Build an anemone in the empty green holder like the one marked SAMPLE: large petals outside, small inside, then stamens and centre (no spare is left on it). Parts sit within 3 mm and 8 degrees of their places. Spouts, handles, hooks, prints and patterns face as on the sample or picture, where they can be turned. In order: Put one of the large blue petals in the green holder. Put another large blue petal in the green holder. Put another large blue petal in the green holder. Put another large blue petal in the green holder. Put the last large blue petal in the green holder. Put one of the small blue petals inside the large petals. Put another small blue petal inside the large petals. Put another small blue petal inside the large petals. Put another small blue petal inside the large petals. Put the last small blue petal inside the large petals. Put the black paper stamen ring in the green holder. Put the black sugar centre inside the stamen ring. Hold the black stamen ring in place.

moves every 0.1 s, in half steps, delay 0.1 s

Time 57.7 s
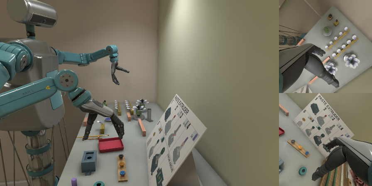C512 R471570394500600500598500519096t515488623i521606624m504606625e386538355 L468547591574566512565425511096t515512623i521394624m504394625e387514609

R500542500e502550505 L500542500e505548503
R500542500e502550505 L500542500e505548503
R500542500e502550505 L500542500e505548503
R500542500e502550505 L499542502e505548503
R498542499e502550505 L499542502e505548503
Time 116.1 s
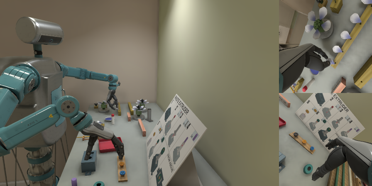C512 R471588394500600500598500519096t515488623i521606624m504606625e387564358 L455604588558579479581441501000t520451621i521424626m505465577e381542613

L510502498
hold
hold
hold
Lt502490495i500504500
hold
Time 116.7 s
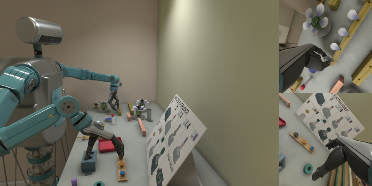C512 R471588394500600500598500519096t515488623i521606624m504606625e387564358 L458604588558579479581441500000t520451621i521424626m505465577e383543612

Lt501491495i500504500
Li500505500
hold
Li500504500
Li500504499
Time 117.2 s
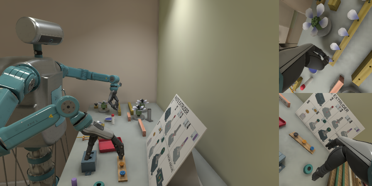C512 R471588394500600500598500519096t515488623i521606624m504606625e387564358 L458604588558579479581441500000t522442616i521430626m505465576e383543612

Li500505499
Li500506499
Lt500497499i500506499
Lt500496499
Li500504499
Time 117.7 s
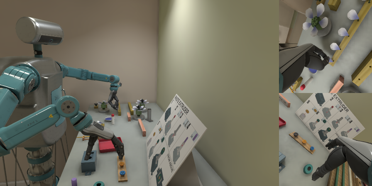C512 R471588394500600500598500519096t515488623i521606624m504606625e387564358 L458604588558579479581441500000t521443617i521433625m505465576e383543612

Li500503499
L500494500
L500488500
L500476500
L500466500
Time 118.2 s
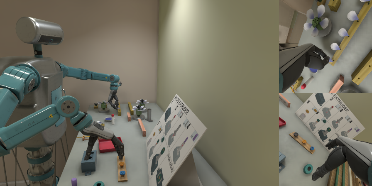C512 R471588394500600500598500519096t515488623i521606624m504606625e387564358 L458603588558579479581441501000t522442617i521432625m505465577e383542612

L500462500
L500466500
L500480500
L500494500
hold
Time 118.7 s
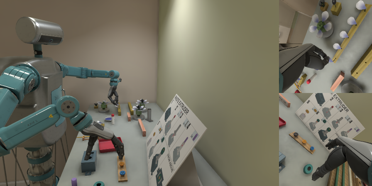C512 R471588394500600500598500519096t515488623i521606624m504606625e387564358 L458595588558579479581441501000t522442617i521432625m505465577e382540612

hold
L499488502500496500500
L496472504500488500500
L488452507500470500500
L481438511500452500500
L473446514499434502500
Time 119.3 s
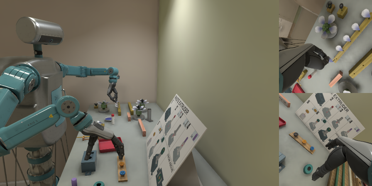C512 R471588394500600500598500519096t515488623i521606624m504606625e387564358 L456587589560579488580441513000t522442617i521432625m505465577e381538613

L471464517499418502500
L471484519499410502500
L470494521497408501500
L470500521497408501500
L472500522497408501500
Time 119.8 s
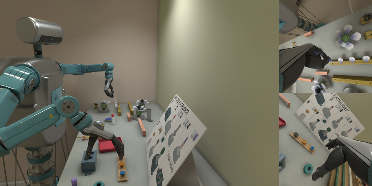C512 R471588394500600500598500519096t515488623i521606624m504606625e387564358 L448581596551580533548442566000t522442617i521432625m505465577e373534616

L473500523499408502500
L475500523497408501500
L476500526497408501500
L475500528498408499500
L475500528498408499500
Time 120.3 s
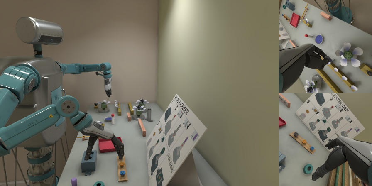C512 R471588394500600500598500519096t515488623i521606624m504606625e387564358 L439581604509581558482444581000t522442617i521432625m505465577e368532616

L475500528498410499500
L475502528500416500500
L478504527500426500500
L484516519498444499500
L489528513498464499500
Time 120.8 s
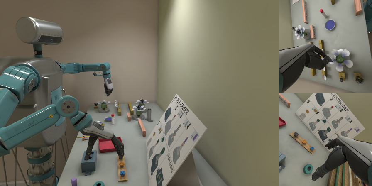C512 R471588394500600500598500519096t515488623i521606624m504606625e387564358 L431581611467581548431444546000t522442617i521432625m505465577e364531617

L495532506500482500500
L497528501
L500516500
L500504500500500500500
hold
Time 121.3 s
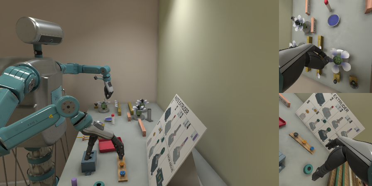C512 R471588394500600500598500519096t515488623i521606624m504606625e387564358 L430588612461581543426444538000t522442617i521432625m505465577e363532617

hold
L501502498501504498500
L500504496501508498500
L499506497
L500506500
L502508501
